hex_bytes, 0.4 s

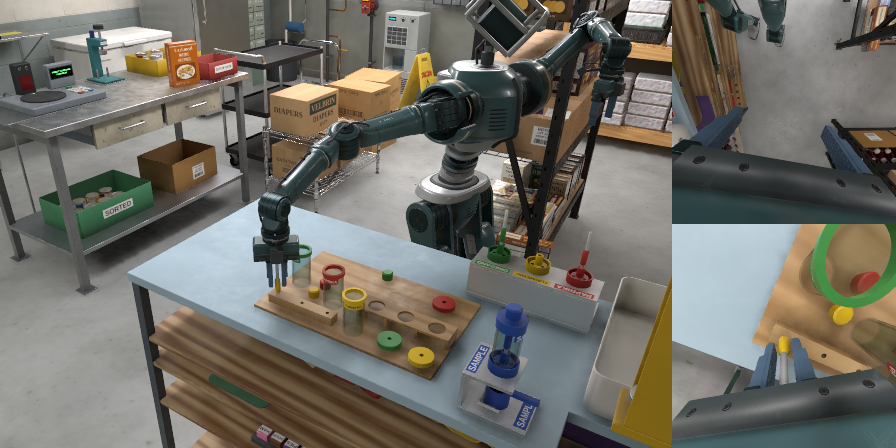R -137 790 1180, 0 100 -1, 99 0 13, 22. L 828 510 1689, 0 100 0, 72 0 69, 110. Base. Camera 861, 1 47 88, 100 -1 0

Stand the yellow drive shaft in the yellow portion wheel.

800800800800800800D9E800800800800800800000800800800
